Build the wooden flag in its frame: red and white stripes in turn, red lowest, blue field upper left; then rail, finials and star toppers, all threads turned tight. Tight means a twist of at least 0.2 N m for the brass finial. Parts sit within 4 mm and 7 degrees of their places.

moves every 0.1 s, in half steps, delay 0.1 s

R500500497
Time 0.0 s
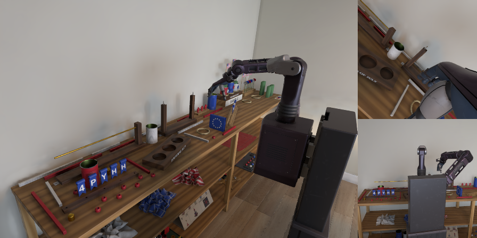C522 R554587560500600500418500557081t513490603i518589604m503590605r489590602l476588586e638539529

R500494497
R498484499e502486501
R498470499e500468500
R498456496e500458500
R498446496e500458500
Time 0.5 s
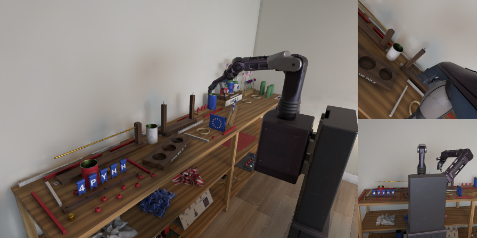C522 R554583560500600500418500557081t513490603i518589604m503590605r489590602l476588586e638536529

R498448499e502460501
R498456499e502460501
R500460497e502460501
R500456497e502458501
R500456497e502458501
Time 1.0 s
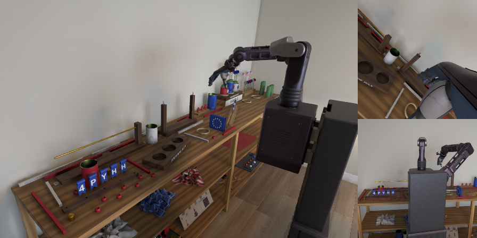C522 R554570560500600500418500557081t513490603i518589604m503590605r489590602l476588586e638525529

R498456499e502458501
R498460499e502460501
R498462499e502460501
R500470497e500462503
R498484496e500476503
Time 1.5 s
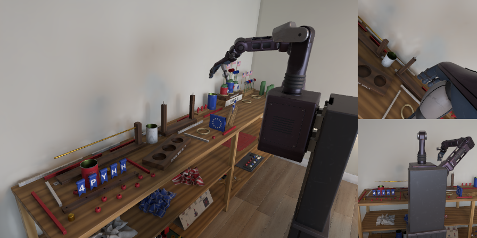C522 R554559560500600500418500557081t513490603i518589604m503590605r489590602l476588586e638513529

hold
hold
hold
hold
hold
E502512
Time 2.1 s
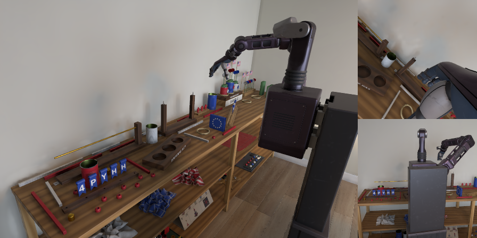C522 R554558560500600500418500557081t513490603i518589604m503590605r489590602l476588586e638510529

E507537
E513564
E516579
R500498497 E515573
E510548
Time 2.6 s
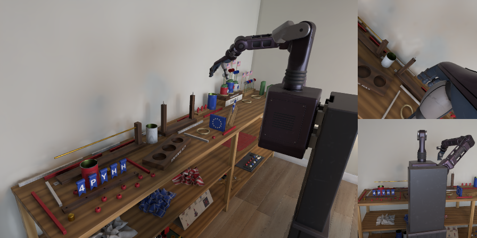C522 R554558560500600500418500557081t513490603i518589604m503590605r489590602l476588586e638510529

hold
hold
hold
hold
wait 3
R501498501500502500500
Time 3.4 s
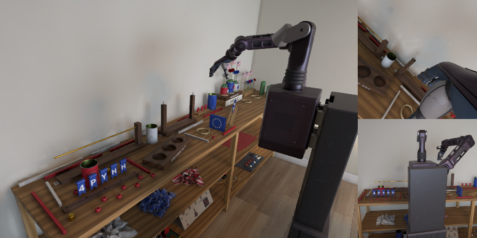C522 R554558560500600500418500557081t513490603i518589604m503590605r489590602l476588586e638510529

R508498511500504503500
R520500523500508506500
R534500534500514506500e528514500
R544502544499518507500e533516499
R551506551499520510500e541524502
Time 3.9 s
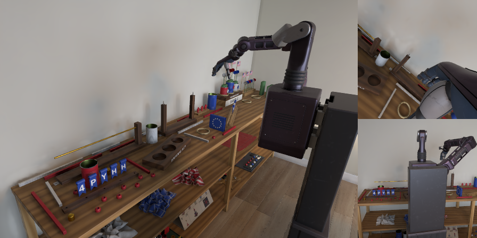C522 R560558566496600500423497563081t513490603i518589604m503590605r489590602l476588586e642512530

R559514557496522513500e548534503
R567524563494526514500
R572536564493528513500
R573548563491528514500
R569562556490526513500
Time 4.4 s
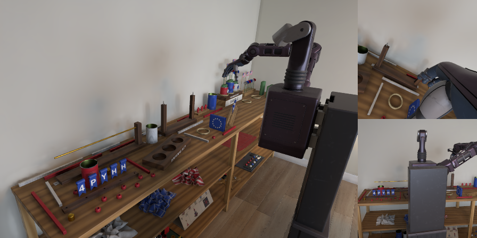C522 R577564583483599496439493579081t513490603i518589604m503590605r489590602l476588586e654522531

R560578550487524513500e538572513
R548592543486520511500e531582517
R532606533484518510500e518584521
R514612523484514507500e508584523
R493614513486508506500e496584527
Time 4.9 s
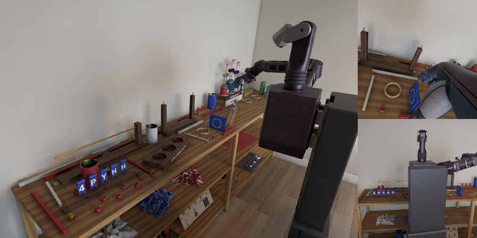C522 R590588594470595488457498590081t513490603i518589604m503590605r489590602l476588586e664541534

R475616503486504503500e480576531
R458610494486498500500e469570534
R444602485490494499500e457562534
R434590481494490494500e450552532
R429578480499486493500e446546531
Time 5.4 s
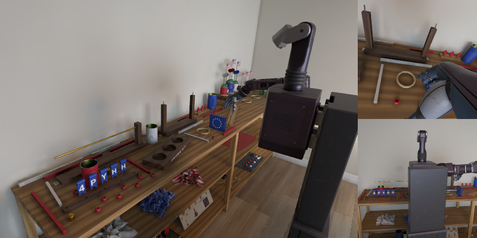C522 R580617594469592476456508589081t513490603i518589604m503590605r489590602l476588586e658561542

R428562481503484492500e442540529
R429548483509484489500e440524528
R434534487511484489500e438500528
R443520494513484487500e438478525
R453510498516484487500e442474521
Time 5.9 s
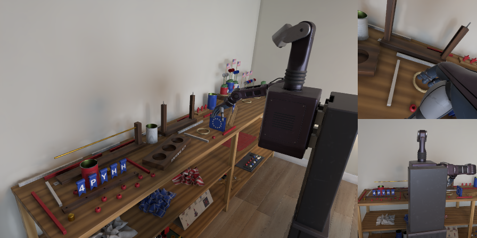C522 R562632590481596477444508582081t513490603i518589604m503590605r489590602l476588586e642568550

R460504503517484486500e448476515
R467498507518486487500
R473492510518488487500
R482490510516492490500
R486486511514492492500
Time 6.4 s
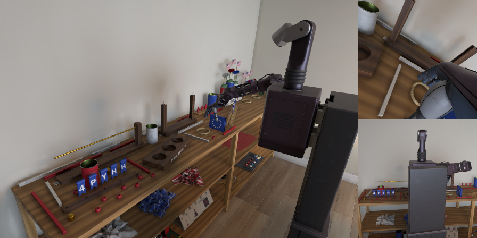C522 R553632593495599491434503575081t513490603i518589604m503590605r489590602l476588586e629564553

R491486511513494493500
R494488508510496496500
R496492504506498497500
hold
hold
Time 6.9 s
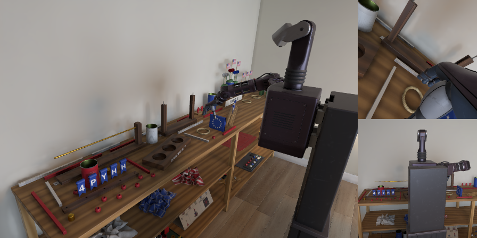C522 R551629596500600500431500573081t513490603i518589604m503590605r489590602l476588586e626563554

hold
hold
hold
R500498494
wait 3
R500498497 B500499500
B501495501
B502489502
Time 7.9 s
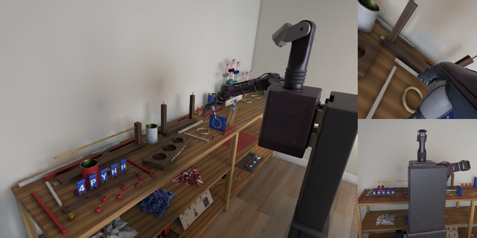C522 R551629596500600500431500573081t513490603i518589604m503590605r489590602l476588586e626563554

B504483503
B505479504
B506474505
B506469505
B507465506
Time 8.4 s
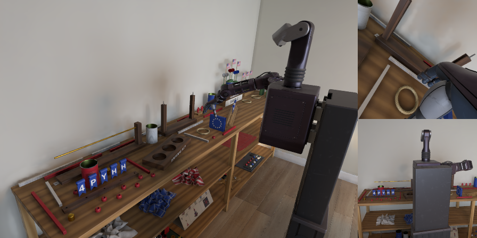C522 R553629604500600499430500572081t513490603i518589604m503590605r489590602l476588586e628563563

B509460507
B510457508
B510453508
B511450509
B512447509
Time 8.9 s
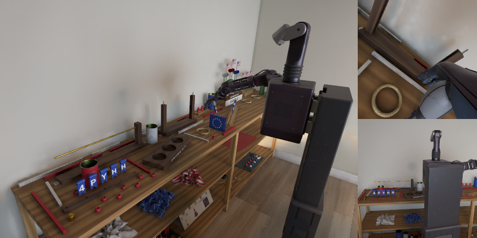C522 R557629624500600499429500570081t513490603i518589604m503590605r489590602l476588586e633563585

B512445510
B512443510
B512442510
B513441510
B513441511
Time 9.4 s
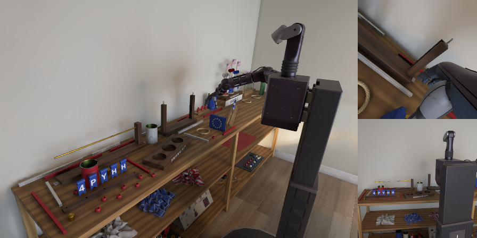C522 R561629651500600500426500567081t513490603i518589604m503590605r489590602l476588586e639563615

B513440511
B513440511
B513442510
B512444510
B512446510
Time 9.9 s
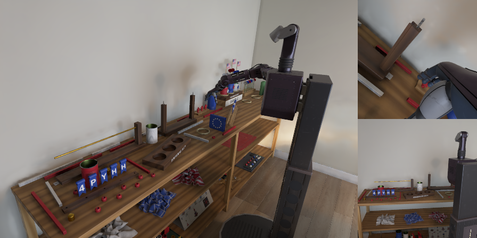C522 R565629680500600499423500564081t513490603i518589604m503590605r489590602l476588586e644563647

B512448509
B511451508
B510454508
B509457508
B509460507
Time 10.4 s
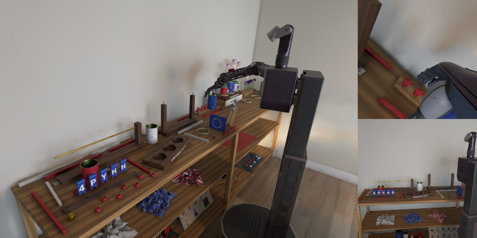C522 R567629705500600499421500561081t513490603i518589604m503590605r489590602l476588586e647563675

B508464506
B506469506
B505474505
B504479504
B504484502
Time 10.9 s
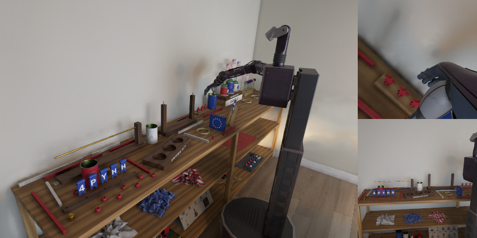C522 R568629721500600499420500560081t513490603i518589604m503590605r489590602l476588586e649563693

B502490502
B501495501
hold
hold
hold
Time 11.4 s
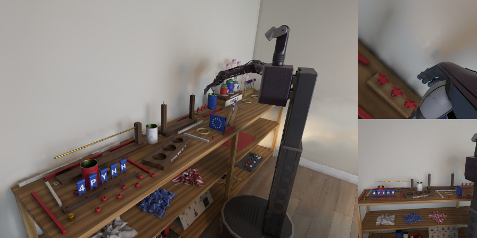C522 R568629726500600499419500559081t513490603i518589604m503590605r489590602l476588586e649563698

hold
R503502501t500501500i500499500m500499500r500499500l500499500
R508516502t500512501i500488501m500488500r500488500l500491504
R517532503t500512501i500486501
R526548506t500514500i500487500m500488500r500489500l500492504
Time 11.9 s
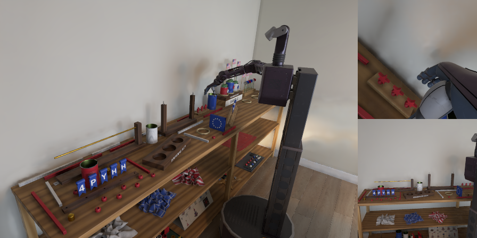C522 R569631726500600499419500559080t513493604i518585605m503586605r490586602l476585587e650563698

R533562509t500512500i500489500m500488500r500489500l501485503
R535572512t500513500i500488500m500488500r500488500l501483502
R532576512t500513500i500488500m500488500r500488500
R527572511t500504500i500499500m500499500r500493500l500498500
R518564509t501515497i500493499m500496499r500494500l500498500
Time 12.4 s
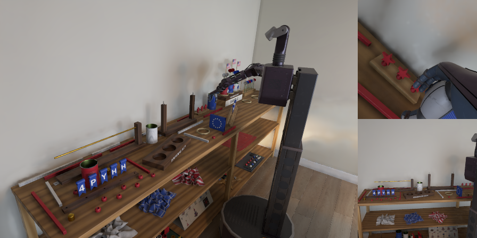C522 R577647729500600499419500559038t513514605i518564605m503566605r490566602l477563592e651569698

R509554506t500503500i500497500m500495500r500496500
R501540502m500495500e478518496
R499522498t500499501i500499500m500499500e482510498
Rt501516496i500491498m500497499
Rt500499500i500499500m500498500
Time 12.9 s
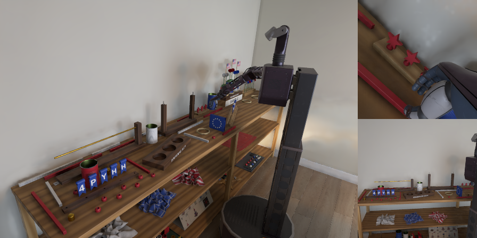C522 R579660731500600499419500559027t513520604i518559605m503561605r490560602l477562592e646575697

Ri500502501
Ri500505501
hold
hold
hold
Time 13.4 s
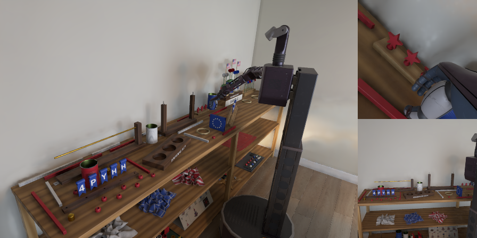C522 R579661731500600499419500559027t513520604i518559605m503559605r490560602l477562592e646575697

R508508497
R515520494
R520528494
R520532494
R515532494
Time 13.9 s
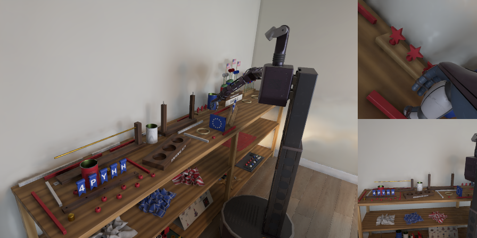C522 R582664731500600500419500559027t513520604i518559605m503559605r490560602l477562592e647577696

R510530493502500499500
R505526494
R505532497
R501530502500500500500
R499528503t501497502
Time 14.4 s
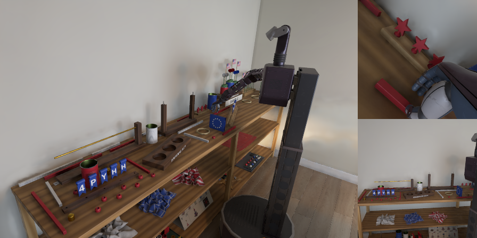C522 R584669729500600500420500559025t512522603i518559605m503559605r490560602l477562592e647581696

Rt502496503
Rt502495503
R499526503t502494503
R499514503
R499504503t503492503
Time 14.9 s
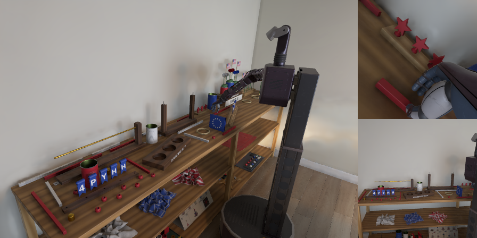C522 R584669729500600500420500560023t512523603i518559605m503559605r490560602l477562592e647581696

R499502503
R502504499t502493501
hold
Rt500501500
Rt499503499
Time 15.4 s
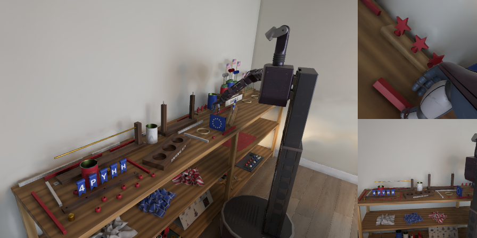C522 R585669730500600500420500559033t514514606i518559605m503559605r490560602l477562592e649580696

Rt499505499
R499498498t499504499
R499498498
hold
R499498498
hold
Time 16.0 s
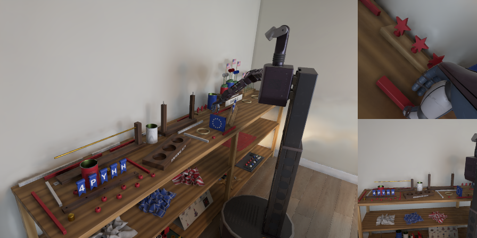C522 R584669730500600500420500559028t513519605i518559605m503559605r490560602l477562592e649580696

hold
R501486497
R503474498
R509466503
R518466512500502500500e516470506
R533474524500504500500
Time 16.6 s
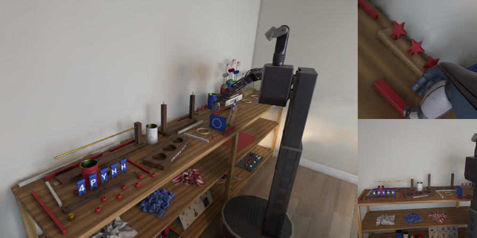C522 R585664731500600500420500559028t513519605i518559605m503559605r490560602l477562592e651577696

R542486534500506500500
R547492538500506500500
R549492540500506500500e522496500
R541494532500504500500e521500498
R534496525500504500500e518504498
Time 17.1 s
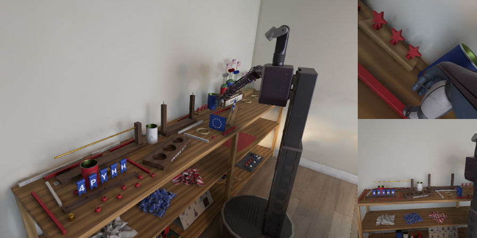C522 R595660740500600500422500563028t513519605i518559605m503559605r490560602l477562592e656573697

R518496512
hold
hold
hold
hold
hold
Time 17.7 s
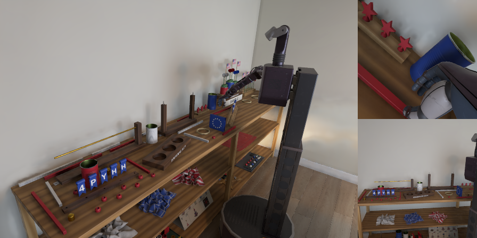C522 R600660744500600500424500564028t513519605i518559605m503559605r490560602l477562592e658574697

R501500494
hold
hold
hold
R503514498t499499500i500501500m500502500r500501500l500501500
R507530500
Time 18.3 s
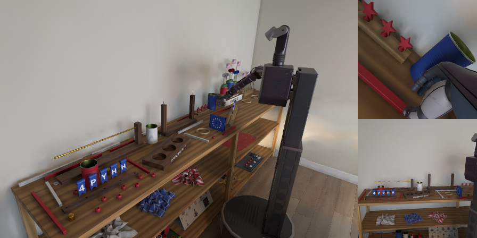C522 R600660744500600500424500564028t513519605i518559605m503559605r490560602l477562592e658574697

R506540501
R504538502
R502534499
R502526496
R501514494
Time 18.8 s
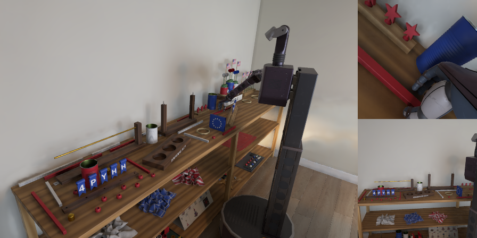C522 R601670745500600499423500564030t512518605i518560605m503561605r490561602l477562592e655581696

hold
hold
hold
Rt500506500i500495500m500489500r500494500l500490500
hold
Rt500507500i500495500m500495500r500494500l500495500
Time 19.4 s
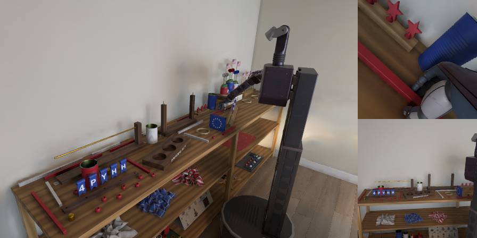C522 R602671745500600500423500564024t512520605i518558605m503555606r490558602l477557592e654583695

Rt500506500i500494500m500497500r500494500l500497500
Rt500506500i500495500
Rt501516495i500493498m500495498
Rt502521493i499490497m500494498
Rt501515495i499493498m500493498r500494500l500494500
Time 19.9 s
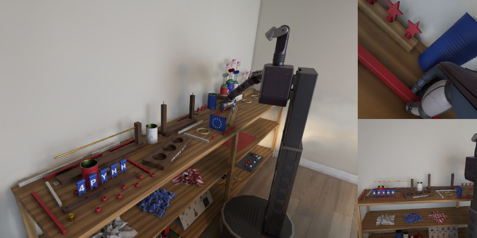C522 R602671745500600500423500564011t513527605i518551605m503551605r490551603l477552592e655583695

R498492497t501512496r500495499
R496480493t501511496m501494498r500497499
R494468487t501509497i500496498m501496498r501496498
R487460477500498500500t501507498i501498499r500498499
R479456466500496500500t500506498m500497499r500499500
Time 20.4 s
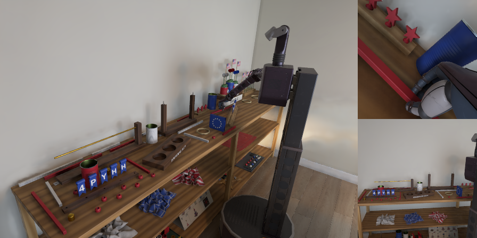C522 R600667744500600500423500564011t513527604i517551605m504549605r490548602l477546592e655579696

R474454458500494500500t499509498i500495499m500496499
R467452452500494500500t499512496i499494498
R462450444500492500500r500498499
R456446435501490502500t499510497i500496499
R451442432501490502500t499508498i500497499
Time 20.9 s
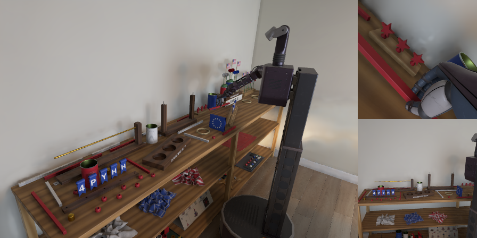C522 R592655732500600500420500559011t513527604i517551605m503549606r489548602l477546592e661572697

R446438428500490500500t498508498i500496499r500499500e501480502
R448436427500488500500t498507498e492482503
R447436425500488500500t498507498m500497498e488480503
R447436425500488500500t498506498i500498499
R447436425500488500500m500497499
